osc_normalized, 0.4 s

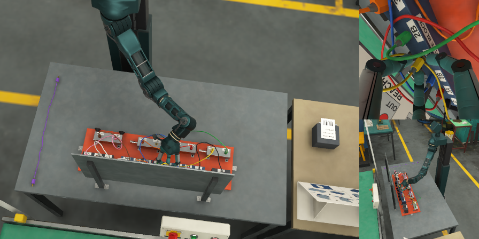R 595 311 100, 53 -1 -85, -43 86 -28, 27, tips 0 -21 153, 20 11 153, -18 10 152. Base. Camera 1126 323 1927, -39 1 -92, -13 99 6

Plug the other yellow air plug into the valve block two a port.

[0.033, -0.002, 0.008, 0.014, 0.282, 0.011, 0.59, 0.000, 0.000, 0.000, -0.007, -0.006, 0.000, 0.000, 0.000, 0.000, 0.000, 0.000, 0.000]
